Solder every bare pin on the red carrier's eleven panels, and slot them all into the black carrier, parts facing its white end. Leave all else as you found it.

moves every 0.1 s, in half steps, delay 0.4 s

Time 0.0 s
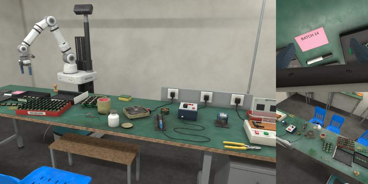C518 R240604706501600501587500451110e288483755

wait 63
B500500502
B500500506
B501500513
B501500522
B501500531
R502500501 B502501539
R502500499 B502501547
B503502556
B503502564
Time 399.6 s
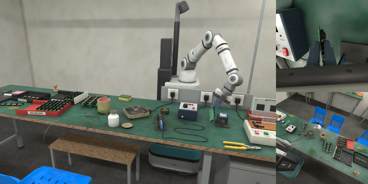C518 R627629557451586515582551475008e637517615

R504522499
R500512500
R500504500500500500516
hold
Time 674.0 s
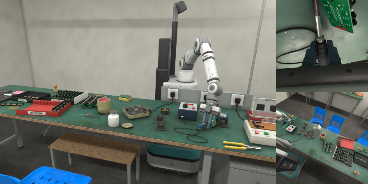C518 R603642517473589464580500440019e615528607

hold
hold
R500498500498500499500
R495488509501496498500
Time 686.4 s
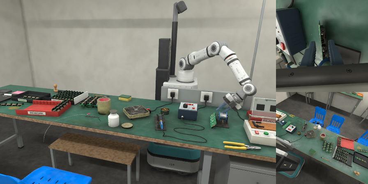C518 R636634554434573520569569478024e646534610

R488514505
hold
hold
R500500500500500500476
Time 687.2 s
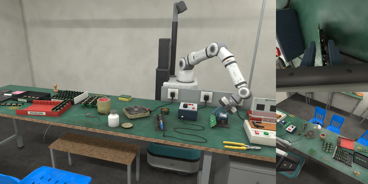C518 R630640556434573520569569478024e644535609

hold
R498496499
R491484502501500498500
R484466504498500493500
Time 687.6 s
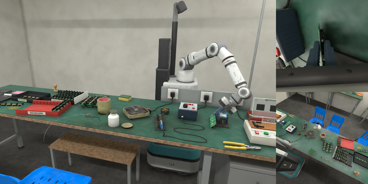C518 R630640556434573520569569478008e644535609

R484448506494500484500
R484438506492500475500
R486436506490500468500
R486438506491500466500
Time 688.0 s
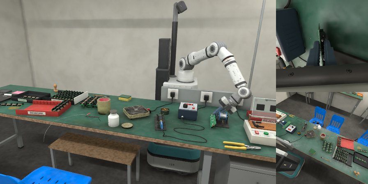C518 R629639556434573520570569479008e643534609

R488442507490500468500
R488446507490500468500
R488448507488500468500
R488448507488500468500
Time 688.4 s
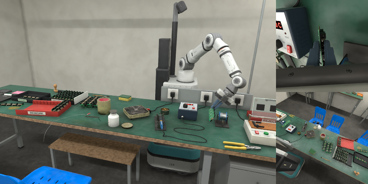C518 R626627557448584516580555476008e635518616

R490446508490500468500
R490446508490500468500
R490450508492500469500
R490458508493500473500
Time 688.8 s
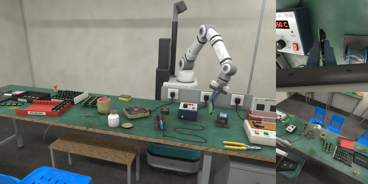C518 R623615559470595509591532472008e625504626

R495474503496502484500
hold
R500500500500500500500
hold
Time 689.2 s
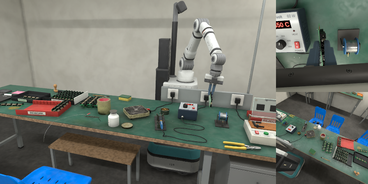C518 R621604561493600502595507471008e617494636

hold
hold
hold
hold
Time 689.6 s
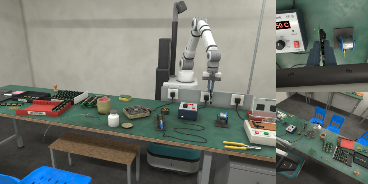C518 R620601561500600500596500470008e615492639

hold
hold
hold
hold
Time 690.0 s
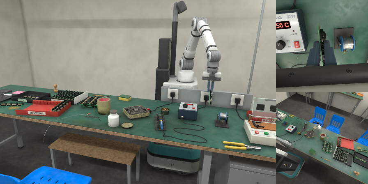C518 R620601561500600500596500470008e615492639

hold
hold
hold
B498500500
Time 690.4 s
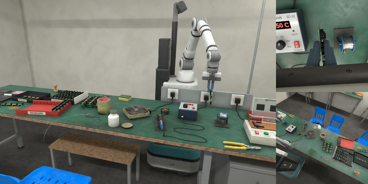C518 R620601561500600500596500470008e615492639

B495500500
B492500500
R500498500 B488500499
B485500499
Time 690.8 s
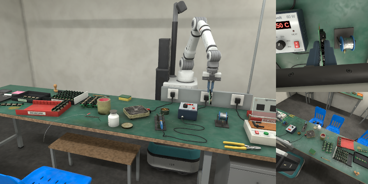C518 R620601561500600500596500470008e615492639

B481500498
B478500498
B474500497
B471500497
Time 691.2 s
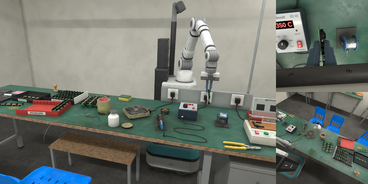C518 R617601562500600500596500470008e611492640

B468500496
B465500495
B462501495
B459501494
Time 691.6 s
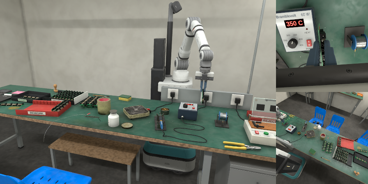C518 R608601564500600500596500470008e602492642

B457500495
B454500495
B452500494
B450501494
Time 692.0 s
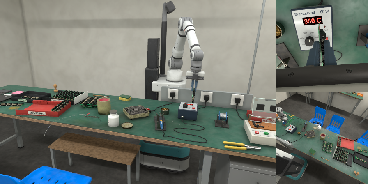C518 R594601568500600500595500470008e588492646

B448501494
B446501495
B444501495
B443501495
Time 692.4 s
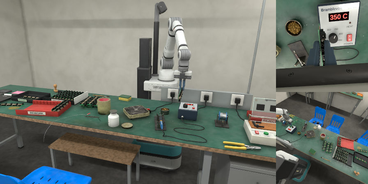C518 R574601573500600500595500470008e569492651

B442500495
B441500495
B440501494
B440501494
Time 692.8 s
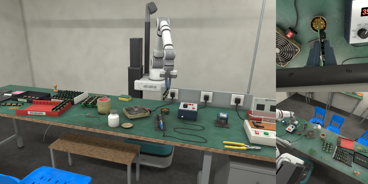C518 R550601579500600500595500469008e546492657

B439500496
B439501496
B439501495
B440501496
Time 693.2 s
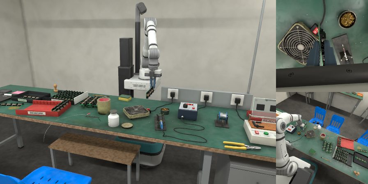C518 R525601586500600500595500468008e521492664

B440501497
B441501497
B442501498
B443501498
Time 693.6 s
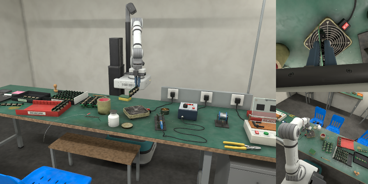C518 R498601593500600500594500467008e496492671

B444501499
B446501499
B448501499
B449501499
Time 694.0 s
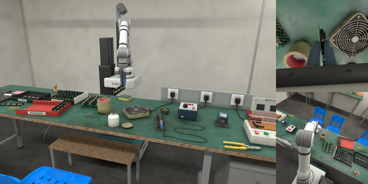C518 R472601600500600500594500466008e471492678

B451501500
B454501500
B457501500
B459501500
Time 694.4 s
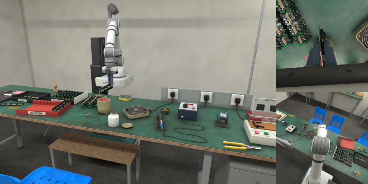C518 R449601607500600500594500465008e448492685

B462501500
B465501501
B467501501
B470501501
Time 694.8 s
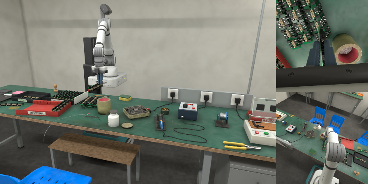C518 R429601613500600500593500464008e429492691

B474501501
B478501502
B481501502
B484501501
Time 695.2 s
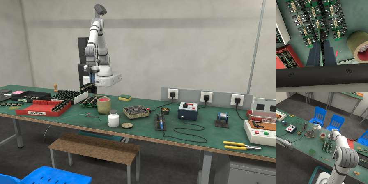C518 R414601618500600500593500464008e414492696

B487501501
B491501501
B495501501
hold
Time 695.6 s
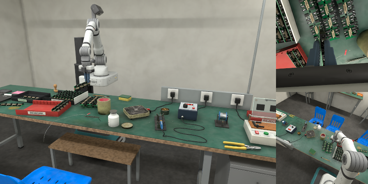C518 R404601621500600500593500463008e404492699

hold
B500500500
hold
hold
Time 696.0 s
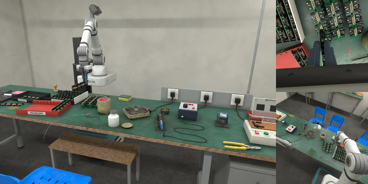C518 R400601622500600500593500463008e400492700

hold
hold
R476500518
R450502538500498500500
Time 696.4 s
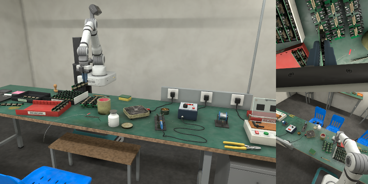C518 R400601622500600500593500463008e400492700

R429502553
R421504561500498500500
R418506564
R415506566501496502500
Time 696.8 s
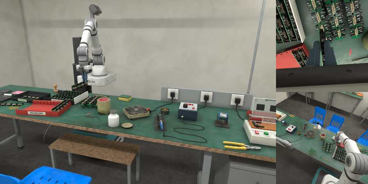C518 R398601624500600501593500463008e399492701

R415504566
R415504566499498502500
R415504566500498500500
R416506564502496501500
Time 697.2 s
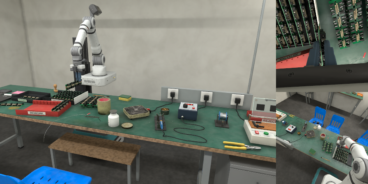C518 R382602636501600500594499465008e393487709

R414506563
R416508564499498502500
R418520563499498502500
R423538560
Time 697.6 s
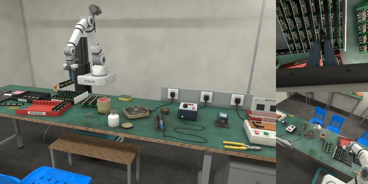C518 R364603650501600500594499467008e386484717

R434560550501498502500
R445574543
R458570532
R471554523500498500500
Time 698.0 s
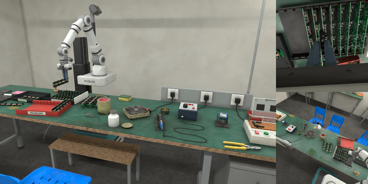C518 R346606663501600500595499469008e380484722

R484530512
hold
hold
hold
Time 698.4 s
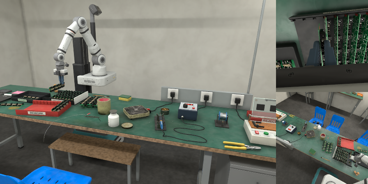C518 R334620672500600500595500470008e369488718

hold
hold
hold
hold
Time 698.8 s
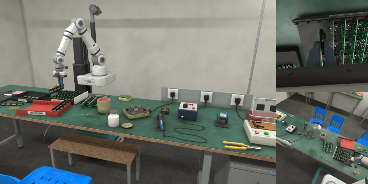C518 R332624674500600500596500470008e367490716

hold
hold
hold
hold
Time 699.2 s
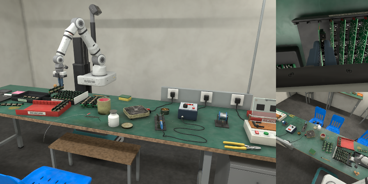C518 R332624674500600500596500470008e367490716

hold
hold
hold
hold
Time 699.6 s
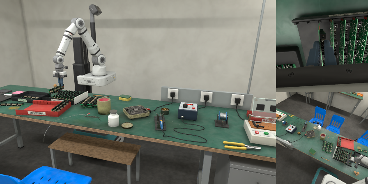C518 R332624674500600500596500470008e367490716

hold
hold
hold
hold
